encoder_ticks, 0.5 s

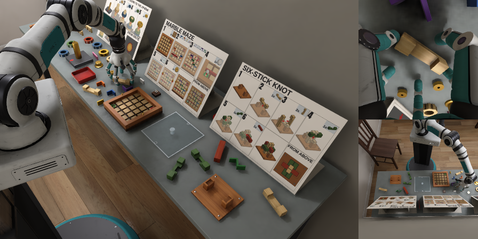R joints -55 75 53 0 52 -63, 461 569 22, 0 0 -100, -46 89 0, 98, tips 0 -60 147, 52 -17 147, 33 46 147, -31 43 147, -52 -17 147. Torso joints 776. Base. Camera 210 -630 862, 31 66 -69, 91 -42 0
1425,2904,2650,2049,2636,1331,98,0,-60,147,52,-17,147,33,46,147,-31,43,147,-52,-17,147,776,0,0,2048

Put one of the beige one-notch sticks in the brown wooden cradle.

1425,2904,2650,2049,2636,1331,72,0,-48,145,41,-13,145,26,35,145,-24,34,145,-41,-13,145,776,0,0,2048
